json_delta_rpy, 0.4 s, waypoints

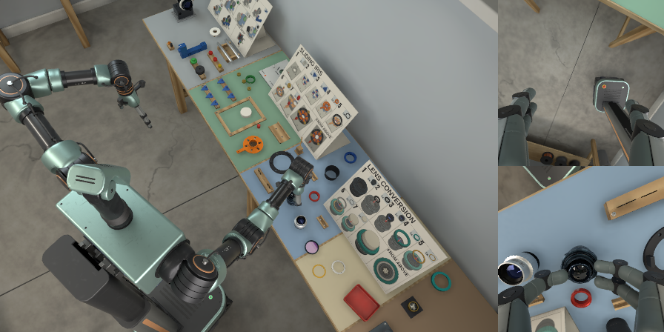R 618 -212 54, 0 0 -100, 63 78 0, 33, tips 0 -25 130, 12 25 131, -12 25 130. L 396 423 274, 0 0 -100, 0 -100 0, 126, tips 0 75 145, 12 -74 147, -12 -74 147. Base. Camera -9 -473 1535, 36 29 -88, 65 -76 1

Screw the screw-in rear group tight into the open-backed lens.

{"right": {"position": {"x": -0.7, "y": 0.1, "z": 0.2}, "rotation": {"roll": 0.0, "pitch": 0.1, "yaw": 52.3}, "thumb": {"thumb_x": 0.0, "thumb_y": -0.6, "thumb_z": 0.1}, "index": {"index_x": 0.0, "index_y": -0.5, "index_z": 0.4}, "middle": {"middle_x": 0.0, "middle_y": -0.6, "middle_z": 0.4}}, "left": {"position": {"x": -0.1, "y": 0.1, "z": 0.0}}}
